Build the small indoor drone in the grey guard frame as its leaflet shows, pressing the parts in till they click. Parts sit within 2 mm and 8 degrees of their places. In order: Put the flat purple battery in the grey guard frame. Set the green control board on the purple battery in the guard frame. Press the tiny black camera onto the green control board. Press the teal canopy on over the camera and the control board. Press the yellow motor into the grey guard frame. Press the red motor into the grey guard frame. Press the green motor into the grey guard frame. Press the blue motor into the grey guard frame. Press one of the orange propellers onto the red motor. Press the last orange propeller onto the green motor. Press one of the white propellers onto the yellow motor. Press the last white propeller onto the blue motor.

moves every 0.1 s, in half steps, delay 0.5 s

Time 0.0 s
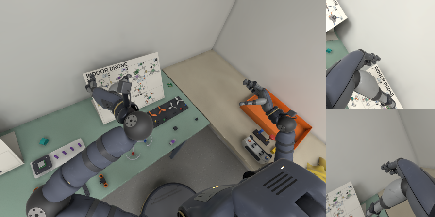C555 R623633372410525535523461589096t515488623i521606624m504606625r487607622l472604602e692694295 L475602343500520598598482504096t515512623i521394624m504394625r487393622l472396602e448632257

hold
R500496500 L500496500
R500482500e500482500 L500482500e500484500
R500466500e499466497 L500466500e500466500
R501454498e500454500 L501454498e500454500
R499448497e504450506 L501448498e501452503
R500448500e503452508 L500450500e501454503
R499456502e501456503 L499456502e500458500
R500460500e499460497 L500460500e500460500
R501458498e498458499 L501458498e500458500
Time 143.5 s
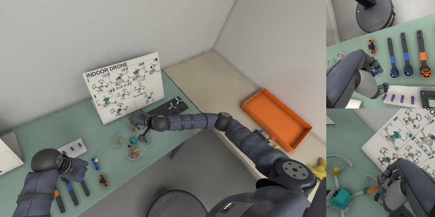C555 R494700351487599509421484559000t517536606i519553608m506545563r490542556l478542551e602658343 L437682288456582537423445531016t515475624i515431626m507457574r490460566l479461559e453625205

hold
R503508500497500497500
R503516500497502495500
R502514501498502496500
R500508500
R500504500
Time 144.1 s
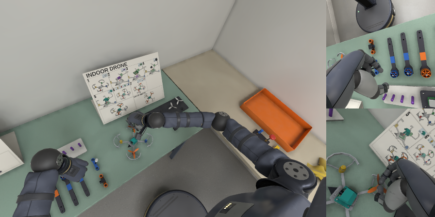C555 R493702350494600502418494557000t517536606i519553608m506545563r490542556l478542551e597656343 L437682288456582537423445531016t515475624i515431626m507457574r490460566l479461559e453625205

R500504500
R500504500
R500504500
hold
hold
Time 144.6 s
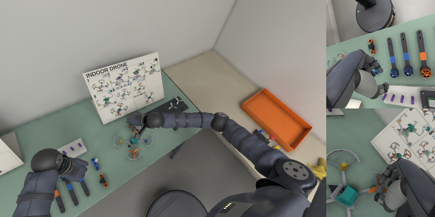C555 R494705350497600501418497557000t517536606i519553608m506545563r490542556l478542551e596657342 L437682288456582537423445531016t515475624i515431626m507457574r490460566l479461559e453625205

hold
Rt500503499i500497499
Rt500500499i500499500
Rt500498500i500502500
Rt500497500i500503500
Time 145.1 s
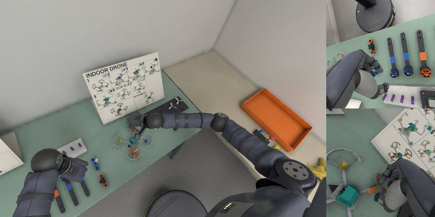C555 R494706350497600501418497557000t517536606i519553608m506545563r490542556l478542551e596657342 L437682288456582537423445531016t515475624i515431626m507457574r490460566l479461559e453625205

Rt500495500i499506500m500500501
Rt500498500i499506500m500499505r500498503l500499501
Rt501500500m500498507r500498506l500499504
Rt500502500m500499507r500499505l500498504
R501498498t500501500i500501500m500500503r500500503l501498506
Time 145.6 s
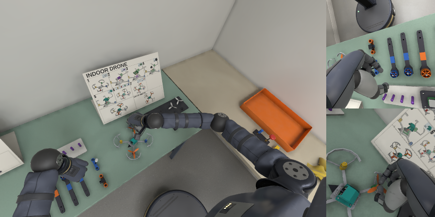C555 R494706350497600501418497557000t517534606i519554608m506545563r490542556l478542551e596657342 L437682288456582537423445531016t515475624i515431626m507457574r490460566l479461559e453625205

R501492498m500500502r500500502
R500488500m500500502r500500502l501499504
Rr500500502
Rm500500502r500500502
Rm500501502r500500502
